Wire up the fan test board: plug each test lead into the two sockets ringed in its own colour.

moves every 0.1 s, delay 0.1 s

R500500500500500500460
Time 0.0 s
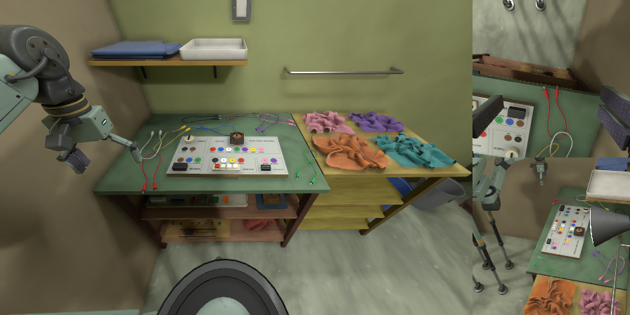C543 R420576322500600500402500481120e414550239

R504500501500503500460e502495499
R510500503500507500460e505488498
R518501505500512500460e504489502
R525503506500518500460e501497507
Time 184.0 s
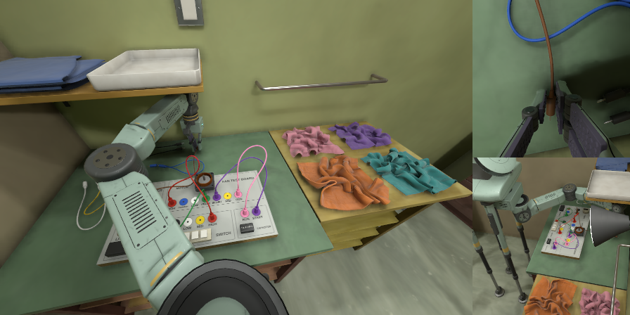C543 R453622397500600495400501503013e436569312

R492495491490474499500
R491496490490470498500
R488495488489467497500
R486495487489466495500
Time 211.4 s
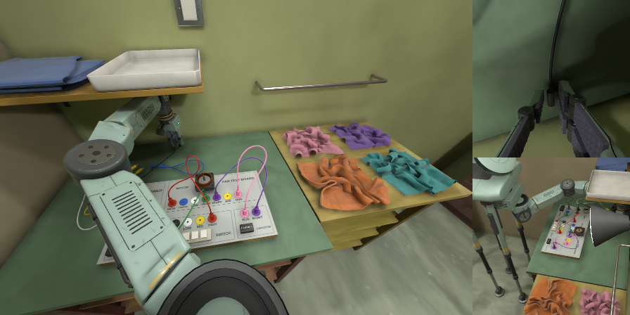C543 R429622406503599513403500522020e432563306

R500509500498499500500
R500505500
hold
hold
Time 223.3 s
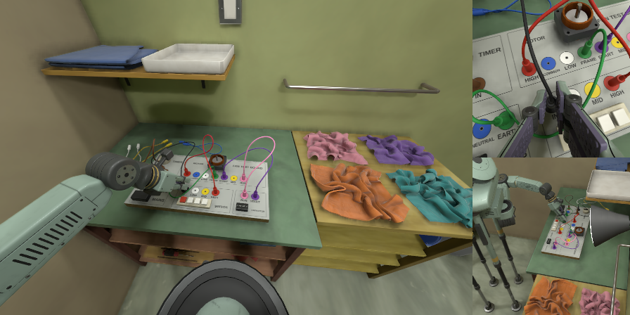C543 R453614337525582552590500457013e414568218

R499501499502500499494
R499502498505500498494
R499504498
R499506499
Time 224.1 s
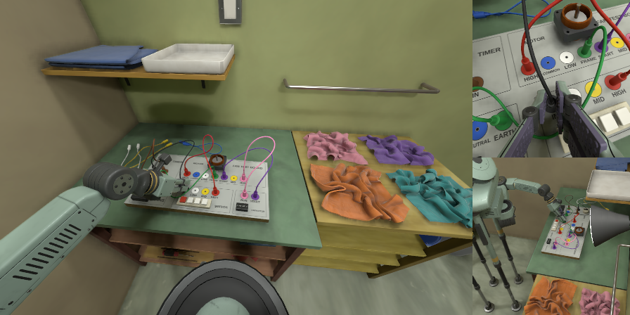C543 R453616336527578556590500457012e414573214

R499510500
R499513500
R499515500
R499515500
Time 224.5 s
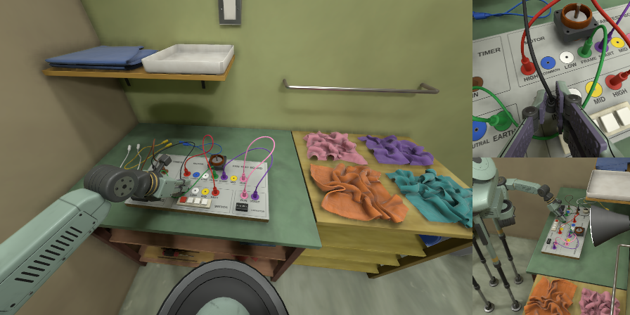C543 R453617337527577557590500457012e414574214

R499514500
R499516500
R499501501500500500500
R499501500499500501500
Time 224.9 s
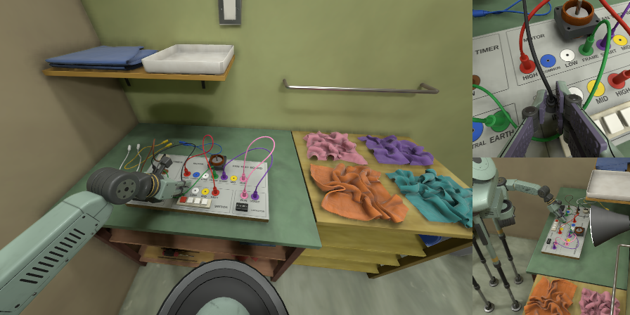C543 R453618337527577557590500457012e414575214

hold
hold
hold
hold
R499501500499500501514
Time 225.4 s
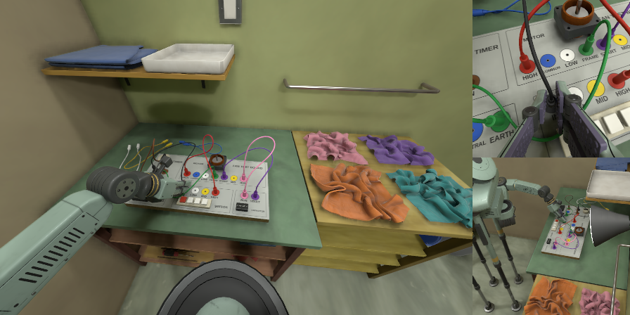C543 R453618337527578557590500457012e414574214

R499500500
R499499500
hold
R500498499
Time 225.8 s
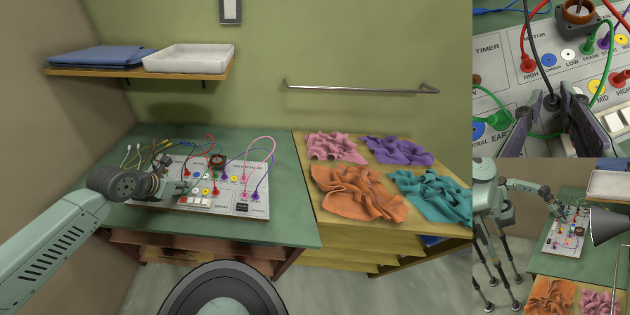C543 R453618337527578556590500457026e414574214

R498493495
R495487490
R493479485501499499500
R491469481502499499500
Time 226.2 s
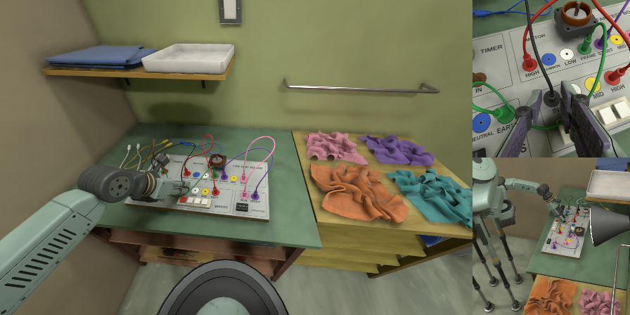C543 R452614334526578556590501457026e415573212

R494457484503498498500
R499448494505497497500
R507451517506497497500
R512458539507498497500
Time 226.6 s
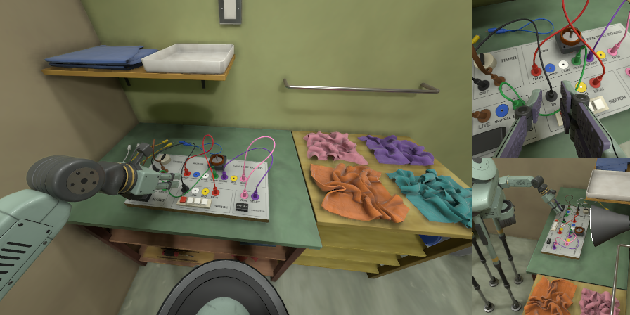C543 R450593331526574563592500461026e419569206

R515472556507500497500
R511486562506503497500
R505496565506507497500
R498503566505512497500
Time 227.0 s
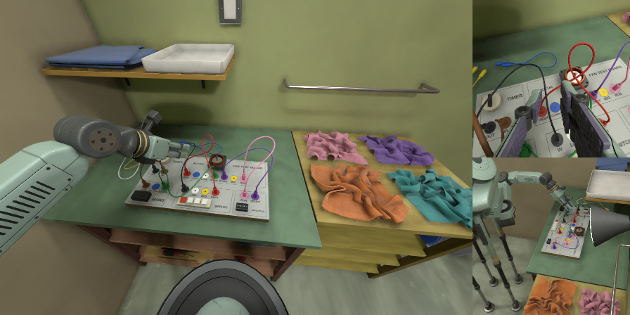C543 R455585355532567567590500457026e411564229

R492510564504515498500
R487516563502517499500
R482524559501519501500
R479531554499521502500
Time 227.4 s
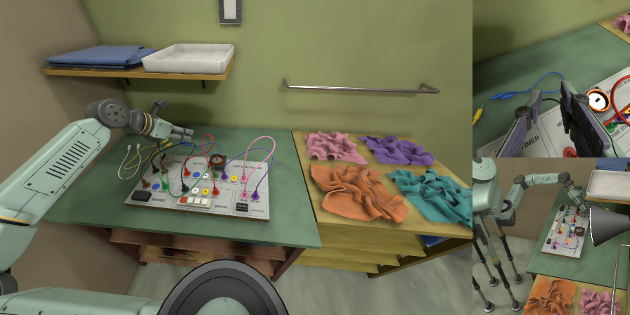C543 R451590378547565560579499439026e408573251

R479537548496522505500
R480540543493524510500
R484540536490526516500
R487536530489526521500
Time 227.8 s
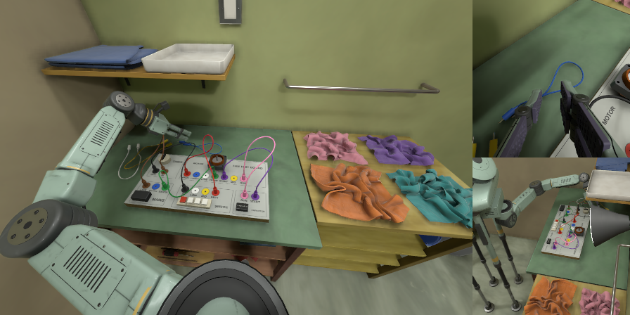C543 R442604396557573538555500416026e414580282

R490532524490527525500
R493526518492526527500
R496519513494525528500
R498514510497523528500
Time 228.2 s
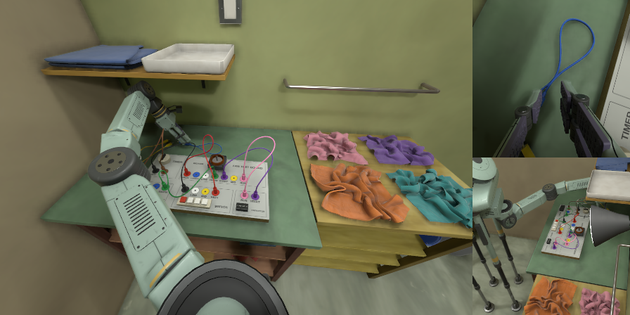C543 R438617406534594505515500401026e440571316

R499510507499519525500
R500508505500517522500
R501504503500512517500
R501502501501508512500
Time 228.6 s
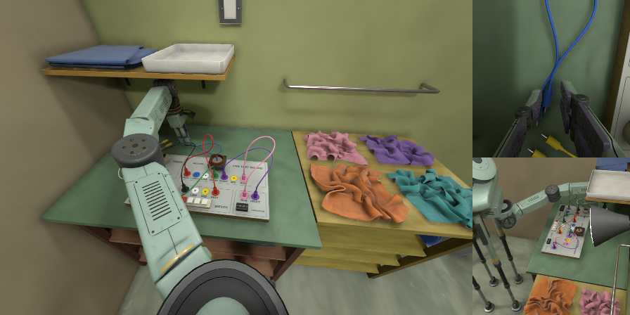C543 R438620408507600500492500400026e444568319

R501501500501504506500
hold
hold
R500500500500500500500
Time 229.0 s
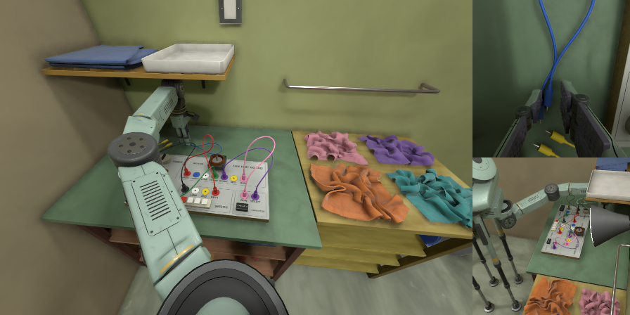C543 R439620408499600500487500401026e443567318

hold
hold
hold
hold
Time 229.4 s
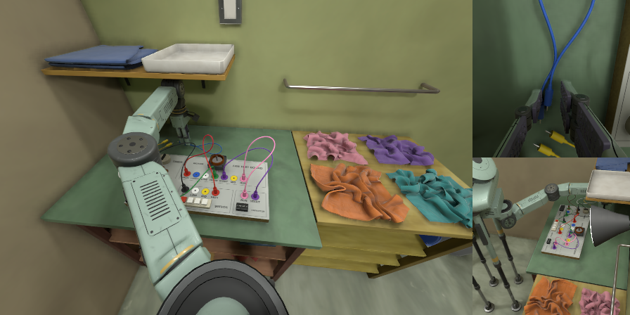C543 R438620408498600500487500401026e443566318

hold
hold
R500502500500504500494
R500505500500508499500
R500509500500509499500
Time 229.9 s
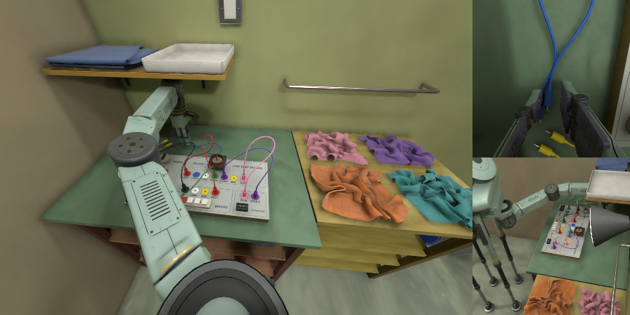C543 R439621408499600500485500401026e443567318

R500511500500508499500
R500511500500506499500
R500509500
R500506500
